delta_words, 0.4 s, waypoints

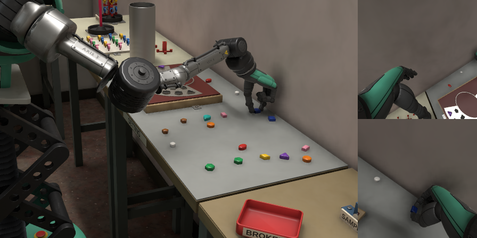R 240 547 1261, 2 100 2, 92 -3 40, 7, tips 15 30 125, 16 61 126, 6 44 74, -10 40 66, -22 39 60. L 18 192 1538, 0 100 0, -92 0 -39, 96, tips 15 12 123, 21 -106 124, 4 -106 125, -13 -107 122, -28 -104 102. Base. Camera 563, 1 42 91, 100 -3 0

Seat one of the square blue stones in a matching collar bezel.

R left 1 tipaway 0 close 7t500506498i500493498m500500497r500500497l501501498 L right 0 B500500500
